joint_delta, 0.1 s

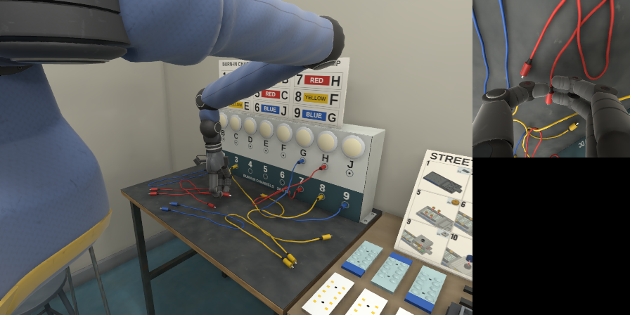R joints 89 26 -113 98 -74 -7 160, 735 -132 31, 1 -12 -99, 100 4 0, 2, tips 0 -14 158, 15 9 159, -15 12 159. Torso joints 776. Base. Camera -148 -495 511, 89 31 -33, 32 -95 -1

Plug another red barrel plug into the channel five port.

R500500500499500501500498t500505498i500499499m500496498 B500500500
